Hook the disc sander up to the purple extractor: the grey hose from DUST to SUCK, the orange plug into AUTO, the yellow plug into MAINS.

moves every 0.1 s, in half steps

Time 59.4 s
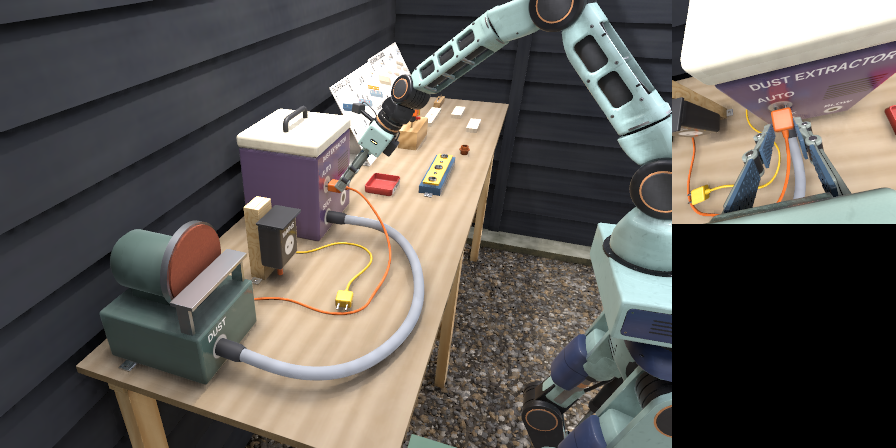C530 R503638543447583517531500595035e597529487

hold
hold
R483500503
R477500506
R467500510
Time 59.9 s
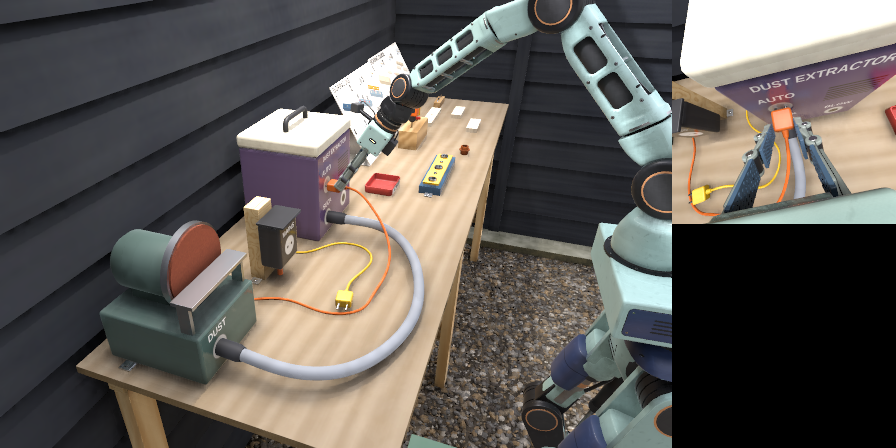C530 R502637543448584517531500595035e595530487

R465500510
R470502509
R473502509
hold
hold
R490502501
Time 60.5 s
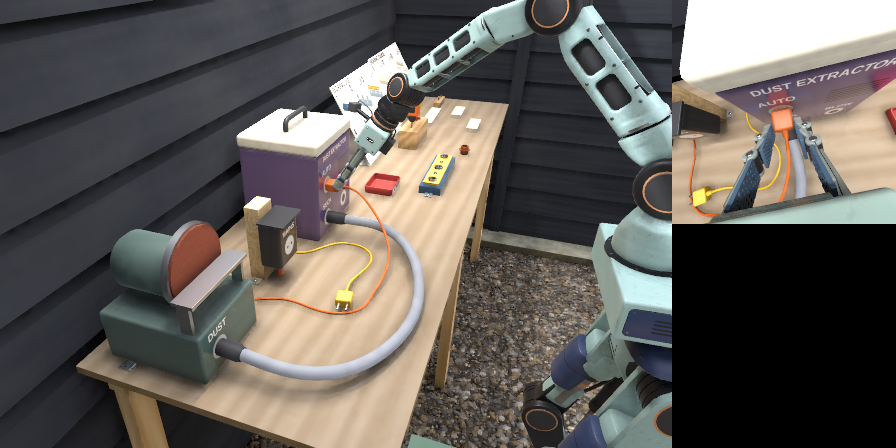C530 R501637544448584517532501595035e594531486

R506502494
R509502494
hold
hold
R508502495501498498521
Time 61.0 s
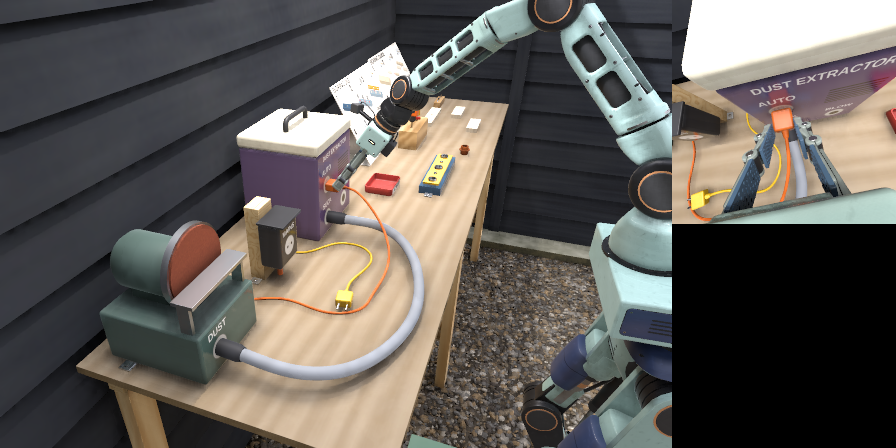C530 R501637544446582518532500595035e597529487

hold
R505500496
hold
R500500500500500500509
R506490499
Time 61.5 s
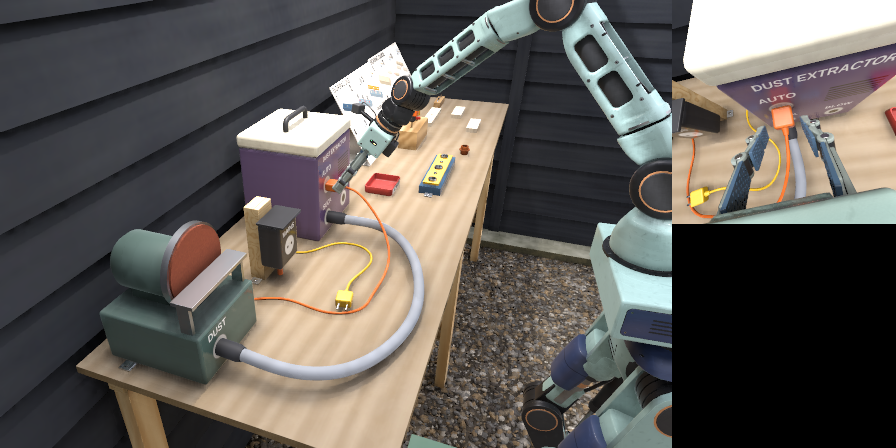C530 R502638543446582518531500595062e597529487

R512476496
R519456489500496500500
R525442480500492500500
R522452469501482498500
R513468458499472497500
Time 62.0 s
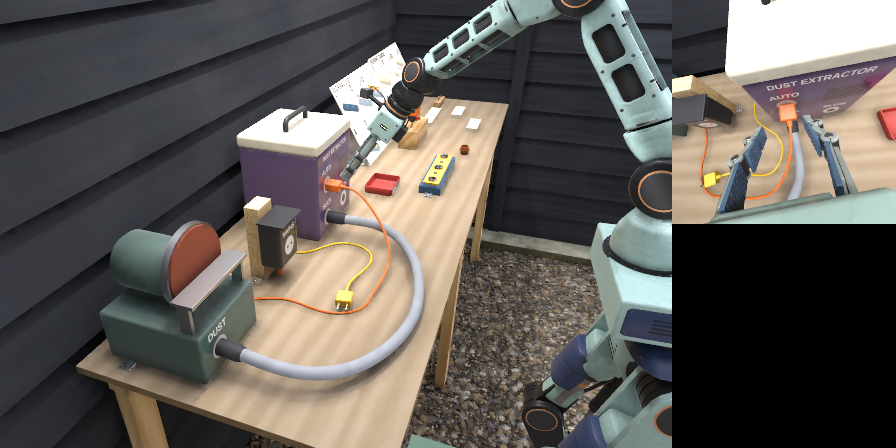C530 R507626539445582515525499597065e604522482

R507488452499466497500
R504496450499464497500
R501502448499462497500
R497508450500462500500
R496516452500462500500
